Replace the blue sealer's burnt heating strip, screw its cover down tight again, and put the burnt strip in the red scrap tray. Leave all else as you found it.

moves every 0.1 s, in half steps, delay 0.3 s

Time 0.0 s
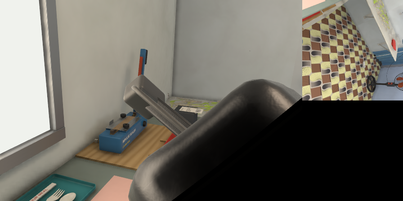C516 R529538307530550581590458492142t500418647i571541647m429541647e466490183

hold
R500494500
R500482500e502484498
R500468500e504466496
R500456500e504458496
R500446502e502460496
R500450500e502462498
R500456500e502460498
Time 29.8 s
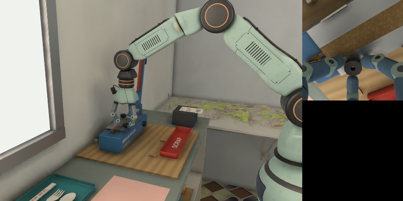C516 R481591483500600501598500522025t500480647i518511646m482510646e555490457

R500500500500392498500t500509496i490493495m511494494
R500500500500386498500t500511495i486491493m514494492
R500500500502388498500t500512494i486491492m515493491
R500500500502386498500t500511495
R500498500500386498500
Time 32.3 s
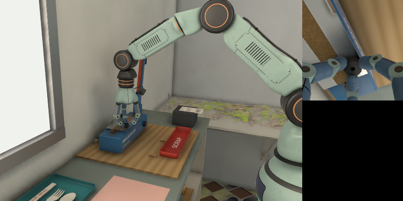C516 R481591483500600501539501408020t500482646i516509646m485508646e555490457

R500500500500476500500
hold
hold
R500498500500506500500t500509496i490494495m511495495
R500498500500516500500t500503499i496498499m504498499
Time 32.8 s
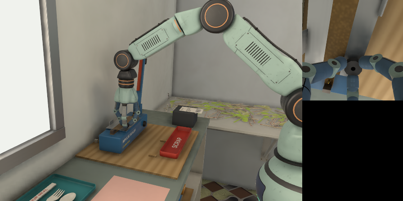C516 R481591483500600500585501447020t500482646i517509646m485509646e555490458

R500498500500552500500t500499500i501501500m499500500
R502500500500590502500t500497500i502502500m497501500
R502500500500610502500
R500500500498614502500
R500500500498610502500i499500500
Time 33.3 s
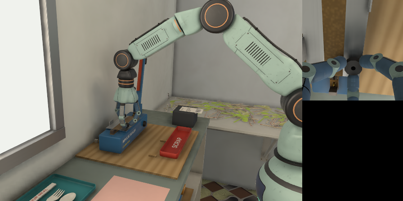C516 R481591483500600501567501426023t500481647i518509646m484510646e555490458

R500500500498612502500
R500500500500612502500i499499500
R500500500500614500500
R500500500498614502500
R500500500498612502500
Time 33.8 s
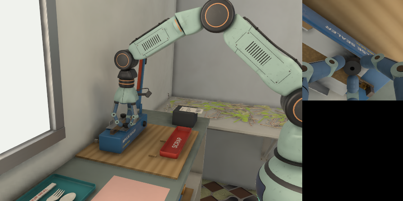C516 R481591483499600500469500405025t500479646i518510646m482511646e555489458

R500500500498612502500
R500500500500610502500
R500500500500612502500t500499500
R500500500498614502500i501501500m499500500
R500500500498614502500
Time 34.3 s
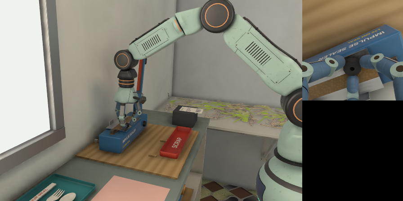C516 R481591483499600500402500479025t500479646i518510646m482511646e555490458

R500500500498614502500
R500500500500612502500t500499500
R500500500500612502500m499501500
R500500500498612502500
R500500500498614502500
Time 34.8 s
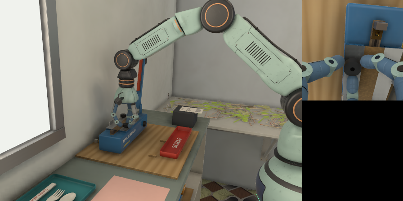C516 R481591483499600500434499575027t500478646i519510646m481511646e555490458

R500500500498614502500
R500500500500612502500
R500500500500614502500
R500500500500614502500
R500500500498614502500
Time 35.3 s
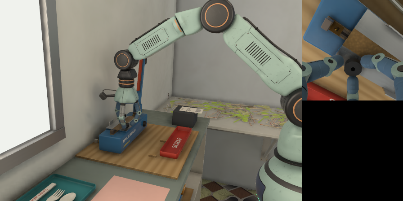C516 R481591483499600500531500595029t500477646i519511646m480511646e555490458

R500500500498604502500
R500500500500566500500
R500500500500522500500
R500500500500504500500
R500500500
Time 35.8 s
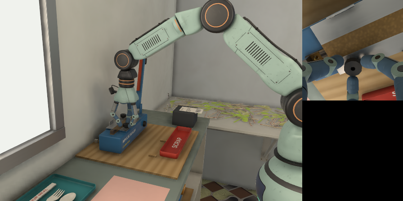C516 R481591483499600500597500526029t500477646i519511646m480512646e555490458

hold
Rt500505500i497499500m504498500
R500500500500496500500
R500500500500484500500t500505500m504498500
R500500500500448500500i501501500m504497500
R500500500500410498500t500503499i497498499m503498499
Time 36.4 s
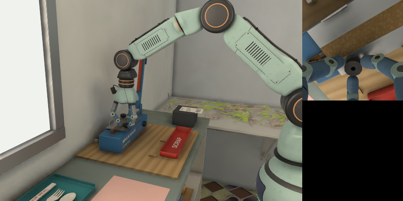C516 R481591483500600501598500522025t500480647i518510646m482511646e555490458

R500500500502390498500t500507497i491494496m509495496
R500500500502390498500t500511495i486490493m515493492
R500500500500390498500t500511494i486490492m516493491
R500500500500388498500i487491493
R500500500500386498500
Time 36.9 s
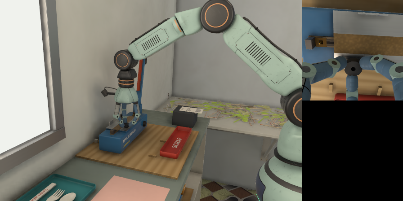C516 R481591483500600501562500579021t500482647i516510646m483509647e555490457

R500498500500386498500
R500498500500386498500
R498500500502388500500
R498500500502388500500
R498498500500386498500
